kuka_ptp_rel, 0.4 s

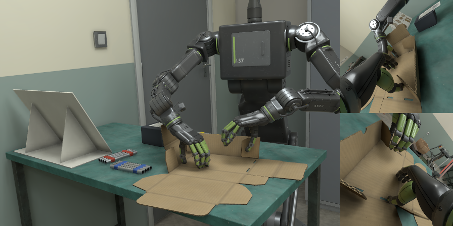R joints 57 20 -59 55 88 -66 -64, 559 -78 15, 0 2 -100, 11 99 2, 64, tips 17 8 124, 20 93 125, 5 83 124, -12 82 122, -27 84 109. L joints 33 33 -45 96 79 -50 -40, 477 47 60, 13 -32 -94, -32 88 -34, 60, tips 13 -10 124, 21 -84 125, 4 -85 126, -12 -85 121, -27 -83 111. Torso joints 422. Base. Camera 1549 375 399, -86 -46 -19, -46 88 -6

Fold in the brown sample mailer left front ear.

R: GRIP(49.7)
L: PTP_REL {A1 0.19, A2 -1.08, A3 -1.63, A4 1.32, A5 -3.03, A6 -0.66, A7 2.52}
L: GRIP(57.9)
L: SET_thumb({thumb_x 1.4, thumb_y -0.6, thumb_z 1.0})
